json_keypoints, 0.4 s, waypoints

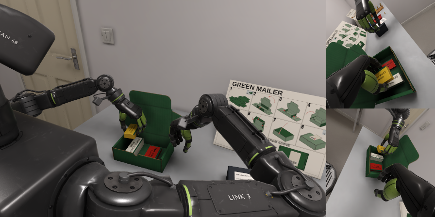R 455 -147 982, -1 0 -100, 37 93 -1, 30, tips 15 24 125, 21 69 126, 4 69 125, -13 70 122, -28 72 110. L 501 85 942, -1 1 -100, -20 98 2, 40, tips 15 -17 124, 21 -72 125, 4 -72 125, -13 -72 122, -27 -69 109. Base. Camera -121 -380 1488, 77 40 -50, 45 -89 -1
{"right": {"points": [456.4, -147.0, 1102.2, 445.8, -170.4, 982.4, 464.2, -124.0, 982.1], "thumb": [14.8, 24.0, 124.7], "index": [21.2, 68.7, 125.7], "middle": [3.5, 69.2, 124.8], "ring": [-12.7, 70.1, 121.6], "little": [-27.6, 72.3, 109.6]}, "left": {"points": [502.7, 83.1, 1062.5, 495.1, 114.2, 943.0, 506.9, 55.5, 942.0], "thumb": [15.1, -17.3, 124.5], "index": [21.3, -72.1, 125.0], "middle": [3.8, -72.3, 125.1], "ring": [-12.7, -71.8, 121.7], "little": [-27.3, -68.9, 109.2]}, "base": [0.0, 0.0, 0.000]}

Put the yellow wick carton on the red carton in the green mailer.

{"right": {"points": [455.6, -147.8, 1102.2, 445.2, -171.1, 982.4, 463.6, -124.7, 982.1], "thumb": [15.1, 24.8, 123.8], "little": [-27.3, 71.7, 109.7]}, "left": {"points": [518.7, 2.5, 1019.8, 514.8, 26.9, 900.2, 519.3, -18.5, 899.5], "thumb": [14.8, -32.7, 122.1], "index": [21.2, -64.1, 123.4], "middle": [3.9, -68.1, 124.1], "ring": [-12.4, -70.1, 121.0], "little": [-27.2, -68.3, 109.2]}, "base": [0.0, 0.1, 0.000]}
